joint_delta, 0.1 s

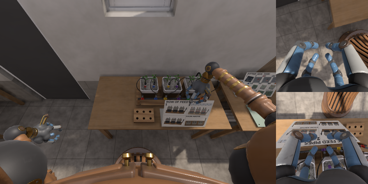R joints 72 62 -98 90 76 -96 -22, 552 -442 307, -30 14 -94, 70 70 -12, 55, tips 0 -37 179, 37 0 179, 0 38 179, -37 0 179. L joints -24 -22 74 110 35 -95 78, 315 618 226, 25 -7 -97, 48 -86 19, 41, tips 0 30 179, 30 0 179, 0 -30 179, -30 0 179. Torso joints 618. Base. Head 0 57. Camera 106 0 1116, 54 0 -84, 0 -100 0

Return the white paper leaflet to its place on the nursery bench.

R557508483580508482526501t500500500i500500500m500500500r500500500 L499500501501500499501501t500500500i500500500m500500500r500499500 B500500500
